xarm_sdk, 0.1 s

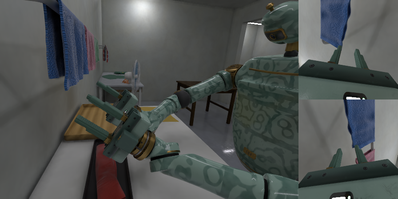R 744 -38 276, 81 7 58, -58 1 82, 40. L 742 125 272, 82 -7 57, 57 1 -82, 40. Base. Camera 694 453 386, -23 -94 -26, -97 22 6
right.set_servo_cartesian([743.7, -38.0, 275.8, 54.8, 2.9, 92.8])
right.set_gripper_position(308)
left.set_servo_cartesian([742.4, 125.4, 271.9, -55.5, 2.7, -93.2])
left.set_gripper_position(310)
base.move(0.0, 0.0, 0.0)

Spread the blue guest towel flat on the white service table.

right.set_servo_cartesian([745.0, -39.8, 279.1, 54.8, 2.8, 92.8])
left.set_servo_cartesian([744.4, 124.8, 275.1, -55.6, 2.7, -93.2])
base.move(0.1, 0.0, 0.0)
